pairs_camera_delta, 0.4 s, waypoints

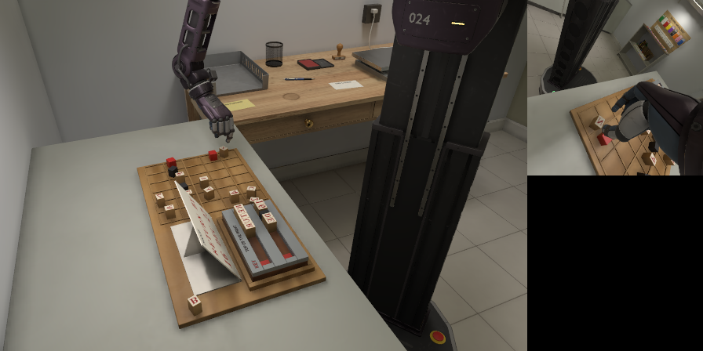R -111 -105 1076, -1 83 56, 77 36 -53, 15, tips 13 20 104, 13 59 105, 5 36 62, -9 33 56, -18 33 50. Base. Camera 591, 0 -83 -56

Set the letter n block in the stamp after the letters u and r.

position x=+1 y=+29 z=+22 rotation rx=+0.4 ry=+0.5 rz=+0.2 grip=-1 thumb thumb_x=+0 thumb_y=+2 thumb_z=+0 index index_x=+0 index_y=-3 index_z=+0 middle middle_x=+0 middle_y=+0 middle_z=+0 little little_x=+0 little_y=+0 little_z=+0 | base forward=+0 left=+0 turn_left=+0.0
